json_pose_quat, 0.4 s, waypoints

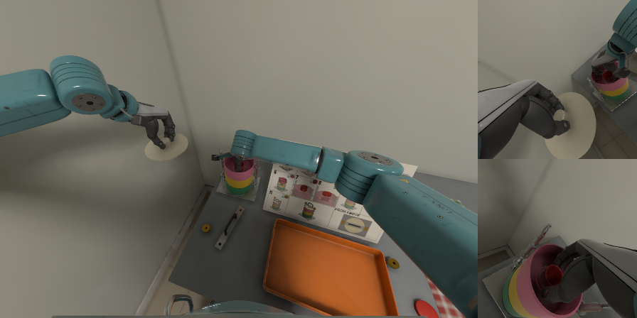R 571 0 146, 1 0 -100, 100 -2 1, 51, tips 15 14 124, 21 79 125, 4 81 125. L 500 217 327, 0 0 -100, -97 26 0, 20, tips 16 -28 124, 22 -63 125, 4 -63 125. Base. Head 0 46. Camera 134 0 629, 69 0 -72, 0 -100 0
{"right": {"position": [0.571, 0.000, 0.146], "rotation": [0.001, 0.713, 0.701, 0.003], "gripper": 0.051, "thumb": [0.015, 0.014, 0.124], "index": [0.021, 0.079, 0.125], "middle": [0.004, 0.081, 0.125]}, "left": {"position": [0.500, 0.217, 0.327], "rotation": [0.001, -0.609, 0.793, 0.002], "gripper": 0.020, "thumb": [0.016, -0.028, 0.124], "index": [0.022, -0.063, 0.125], "middle": [0.004, -0.063, 0.125]}, "base": [0.000, 0.000, 0.000], "head": [0.001, 0.803]}

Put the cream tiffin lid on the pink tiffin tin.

{"right": {"position": [0.571, 0.000, 0.165], "middle": [0.004, 0.080, 0.125]}, "left": {"gripper": 0.005, "thumb": [0.016, -0.043, 0.120], "index": [0.020, -0.054, 0.123], "middle": [0.004, -0.055, 0.123]}, "head": [0.003, 0.803]}
